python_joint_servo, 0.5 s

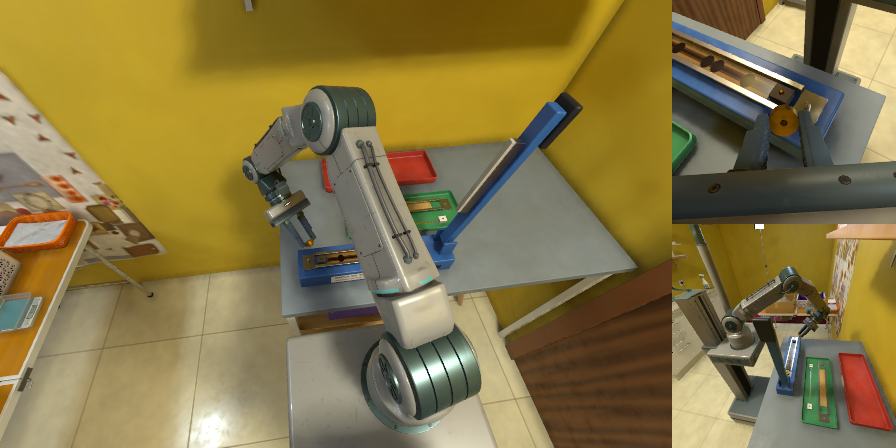R joints -12 57 22 88 -18 92 9, 427 158 107, -66 -43 -62, -55 83 0, 25. Torso joints 579. Base. Head -8 54. Camera -4 140 761, 58 -8 -81, -14 -99 0
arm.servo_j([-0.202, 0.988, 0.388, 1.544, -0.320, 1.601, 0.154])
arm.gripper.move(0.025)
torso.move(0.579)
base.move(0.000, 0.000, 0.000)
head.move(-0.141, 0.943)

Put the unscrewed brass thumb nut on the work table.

arm.servo_j([-0.189, 0.962, 0.400, 1.565, -0.339, 1.552, 0.126])
arm.gripper.move(0.011)
